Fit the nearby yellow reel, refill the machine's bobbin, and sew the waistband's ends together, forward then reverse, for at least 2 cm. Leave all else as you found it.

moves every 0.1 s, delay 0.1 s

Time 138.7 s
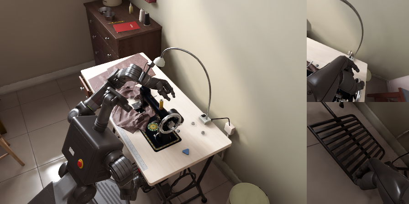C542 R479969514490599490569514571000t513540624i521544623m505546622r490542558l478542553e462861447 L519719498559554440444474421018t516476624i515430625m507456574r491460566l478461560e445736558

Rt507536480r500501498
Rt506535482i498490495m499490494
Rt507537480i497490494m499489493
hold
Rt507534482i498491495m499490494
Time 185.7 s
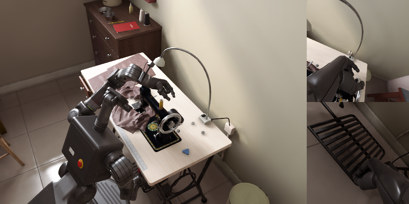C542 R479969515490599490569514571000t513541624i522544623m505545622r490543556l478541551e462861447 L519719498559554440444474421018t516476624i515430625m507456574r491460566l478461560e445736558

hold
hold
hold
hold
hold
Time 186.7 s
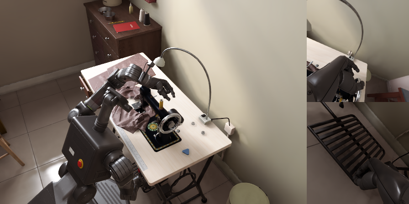C542 R479969515490599490569514571000t513541624i522544623m505545622r490543556l478541551e462861447 L519719498559554440444474421018t516476624i515430625m507456574r491460566l478461560e445736558

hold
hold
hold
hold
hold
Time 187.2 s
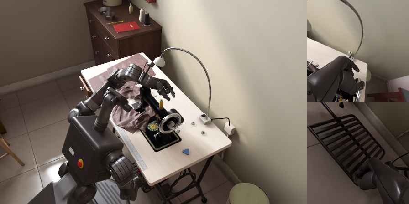C542 R479969515490599490569514571000t513541624i522544623m505545622r490543556l478541551e462861447 L519719498559554440444474421018t516476624i515430625m507456574r491460566l478461560e445736558

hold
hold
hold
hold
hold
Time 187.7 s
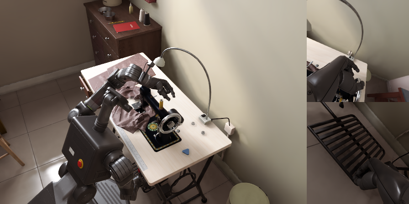C542 R479969515490599490569514571000t513541624i522544623m505545622r490543556l478541551e462861447 L519719498559554440444474421018t516476624i515430625m507456574r491460566l478461560e445736558

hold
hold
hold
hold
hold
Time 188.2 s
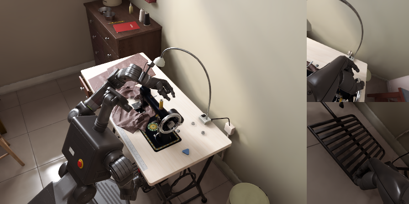C542 R479969515490599490569514571000t513541624i522544623m505545622r490543556l478541551e462861447 L519719498559554440444474421018t516476624i515430625m507456574r491460566l478461560e445736558

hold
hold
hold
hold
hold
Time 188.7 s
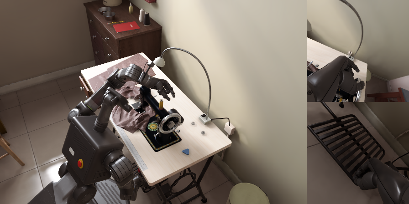C542 R479969515490599490569514571000t513541624i522544623m505545622r490543556l478541551e462861447 L519719498559554440444474421018t516476624i515430625m507456574r491460566l478461560e445736558

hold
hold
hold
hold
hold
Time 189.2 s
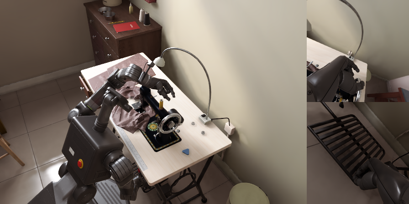C542 R479969515490599490569514571000t513541624i522544623m505545622r490543556l478541551e462861447 L519719498559554440444474421018t516476624i515430625m507456574r491460566l478461560e445736558

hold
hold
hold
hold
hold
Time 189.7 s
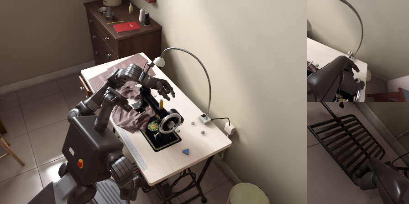C542 R479969515490599490569514571000t513541624i522544623m505545622r490543556l478541551e462861447 L519719498559554440444474421018t516476624i515430625m507456574r491460566l478461560e445736558

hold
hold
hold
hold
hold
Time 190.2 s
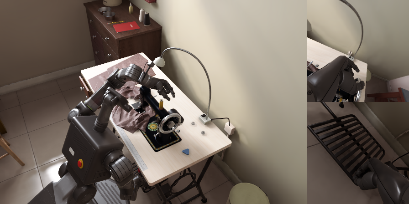C542 R479969515490599490569514571000t513541624i522544623m505545622r490543556l478541551e462861447 L519719498559554440444474421018t516476624i515430625m507456574r491460566l478461560e445736558

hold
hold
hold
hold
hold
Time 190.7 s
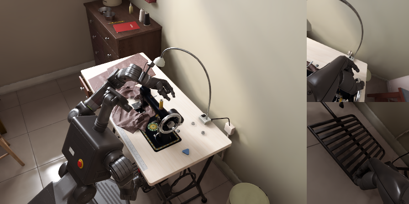C542 R479969515490599490569514571000t513541624i522544623m505545622r490543556l478541551e462861447 L519719498559554440444474421018t516476624i515430625m507456574r491460566l478461560e445736558

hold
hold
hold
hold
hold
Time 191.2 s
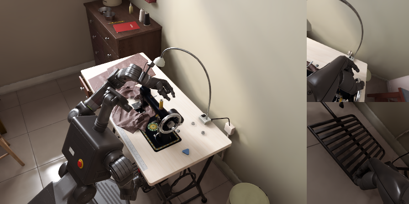C542 R479969515490599490569514571000t513541624i522544623m505545622r490543556l478541551e462861447 L519719498559554440444474421018t516476624i515430625m507456574r491460566l478461560e445736558

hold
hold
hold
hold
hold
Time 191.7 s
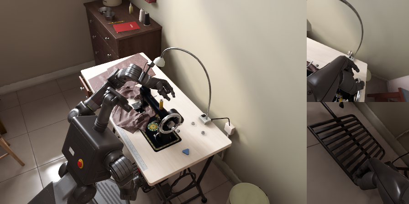C542 R479969515490599490569514571000t513541624i522544623m505545622r490543556l478541551e462861447 L519719498559554440444474421018t516476624i515430625m507456574r491460566l478461560e445736558

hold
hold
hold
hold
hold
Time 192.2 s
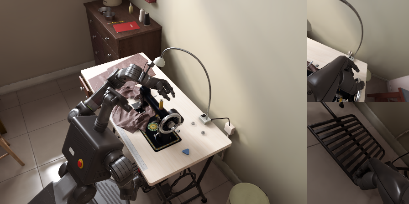C542 R479969515490599490569514571000t513541624i522544623m505545622r490543556l478541551e462861447 L519719498559554440444474421018t516476624i515430625m507456574r491460566l478461560e445736558

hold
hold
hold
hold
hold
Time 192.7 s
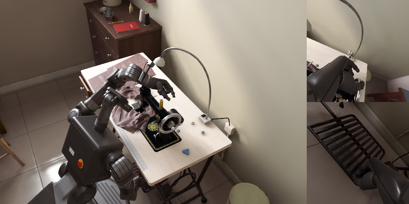C542 R479969515490599490569514571000t513541624i522544623m505545622r490543556l478541551e462861447 L519719498559554440444474421018t516476624i515430625m507456574r491460566l478461560e445736558

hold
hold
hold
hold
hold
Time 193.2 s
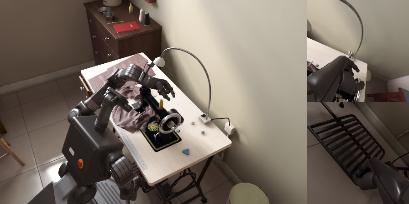C542 R479969515490599490569514571000t513541624i522544623m505545622r490543556l478541551e462861447 L519719498559554440444474421018t516476624i515430625m507456574r491460566l478461560e445736558

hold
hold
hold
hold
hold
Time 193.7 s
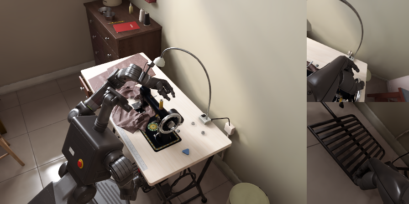C542 R479969515490599490569514571000t513541624i522544623m505545622r490543556l478541551e462861447 L519719498559554440444474421018t516476624i515430625m507456574r491460566l478461560e445736558

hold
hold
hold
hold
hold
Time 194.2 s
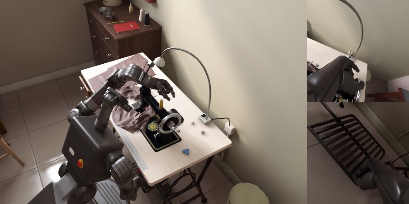C542 R479969515490599490569514571000t513541624i522544623m505545622r490543556l478541551e462861447 L519719498559554440444474421018t516476624i515430625m507456574r491460566l478461560e445736558

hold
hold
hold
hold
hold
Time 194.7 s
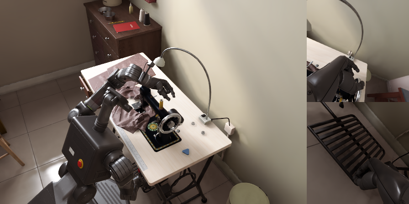C542 R479969515490599490569514571000t513541624i522544623m505545622r490543556l478541551e462861447 L519719498559554440444474421018t516476624i515430625m507456574r491460566l478461560e445736558

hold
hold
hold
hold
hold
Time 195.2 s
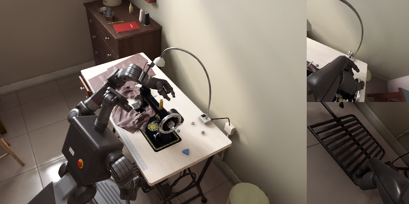C542 R479969515490599490569514571000t513541624i522544623m505545622r490543556l478541551e462861447 L519719498559554440444474421018t516476624i515430625m507456574r491460566l478461560e445736558

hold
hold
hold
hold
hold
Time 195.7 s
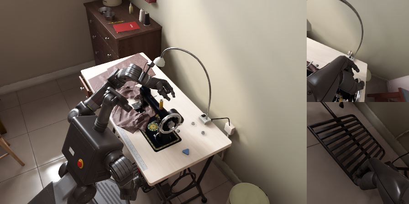C542 R479969515490599490569514571000t513541624i522544623m505545622r490543556l478541551e462861447 L519719498559554440444474421018t516476624i515430625m507456574r491460566l478461560e445736558

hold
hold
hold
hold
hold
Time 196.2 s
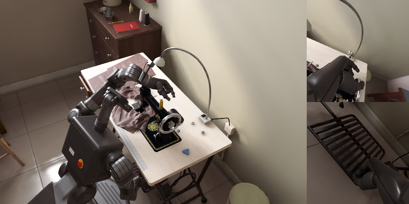C542 R479969515490599490569514571000t513541624i522544623m505545622r490543556l478541551e462861447 L519719498559554440444474421018t516476624i515430625m507456574r491460566l478461560e445736558

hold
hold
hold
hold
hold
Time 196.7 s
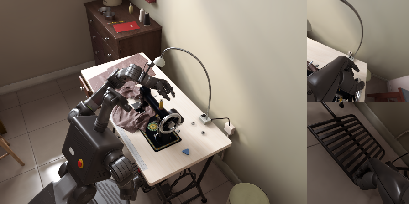C542 R479969515490599490569514571000t513541624i522544623m505545622r490543556l478541551e462861447 L519719498559554440444474421018t516476624i515430625m507456574r491460566l478461560e445736558

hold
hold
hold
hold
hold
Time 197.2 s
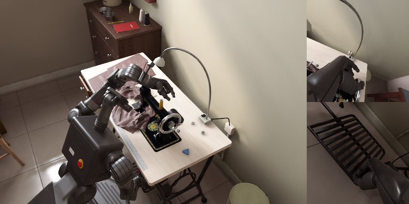C542 R479969515490599490569514571000t513541624i522544623m505545622r490543556l478541551e462861447 L519719498559554440444474421018t516476624i515430625m507456574r491460566l478461560e445736558

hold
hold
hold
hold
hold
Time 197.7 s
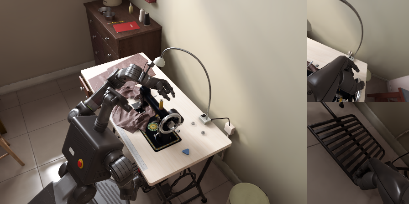C542 R479969515490599490569514571000t513541624i522544623m505545622r490543556l478541551e462861447 L519719498559554440444474421018t516476624i515430625m507456574r491460566l478461560e445736558

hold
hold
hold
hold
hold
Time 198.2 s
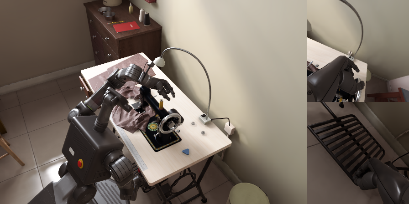C542 R479969515490599490569514571000t513541624i522544623m505545622r490543556l478541551e462861447 L519719498559554440444474421018t516476624i515430625m507456574r491460566l478461560e445736558

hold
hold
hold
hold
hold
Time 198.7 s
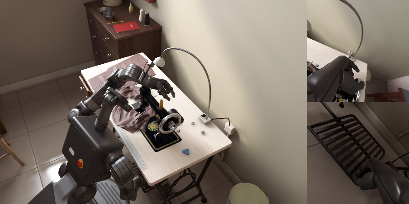C542 R479969515490599490569514571000t513541624i522544623m505545622r490543556l478541551e462861447 L519719498559554440444474421018t516476624i515430625m507456574r491460566l478461560e445736558

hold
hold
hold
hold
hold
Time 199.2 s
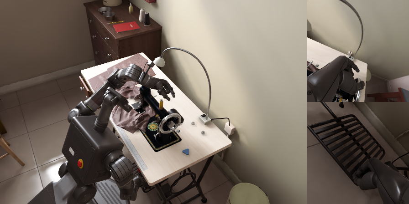C542 R479969515490599490569514571000t513541624i522544623m505545622r490543556l478541551e462861447 L519719498559554440444474421018t516476624i515430625m507456574r491460566l478461560e445736558

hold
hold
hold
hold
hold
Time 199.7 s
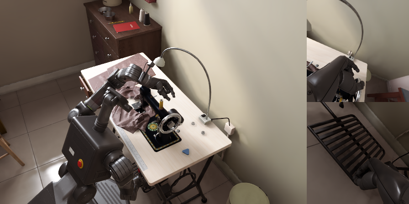C542 R479969515490599490569514571000t513541624i522544623m505545622r490543556l478541551e462861447 L519719498559554440444474421018t516476624i515430625m507456574r491460566l478461560e445736558

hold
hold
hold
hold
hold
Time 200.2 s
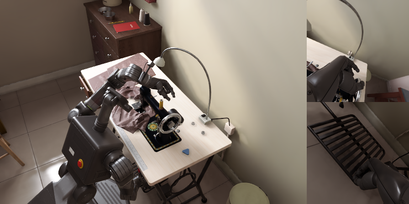C542 R479969515490599490569514571000t513541624i522544623m505545622r490543556l478541551e462861447 L519719498559554440444474421018t516476624i515430625m507456574r491460566l478461560e445736558

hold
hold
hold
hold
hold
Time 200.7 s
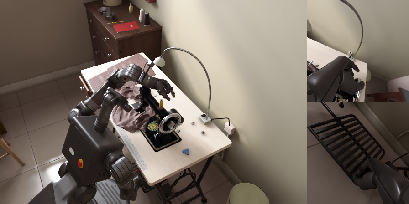C542 R479969515490599490569514571000t513541624i522544623m505545622r490543556l478541551e462861447 L519719498559554440444474421018t516476624i515430625m507456574r491460566l478461560e445736558

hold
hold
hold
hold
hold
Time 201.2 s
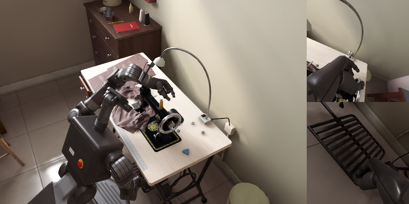C542 R479969515490599490569514571000t513541624i522544623m505545622r490543556l478541551e462861447 L519719498559554440444474421018t516476624i515430625m507456574r491460566l478461560e445736558

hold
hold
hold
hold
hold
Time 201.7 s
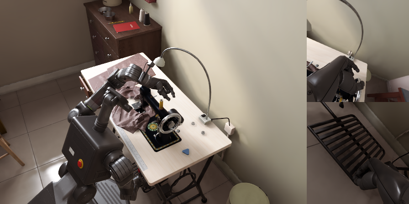C542 R479969515490599490569514571000t513541624i522544623m505545622r490543556l478541551e462861447 L519719498559554440444474421018t516476624i515430625m507456574r491460566l478461560e445736558

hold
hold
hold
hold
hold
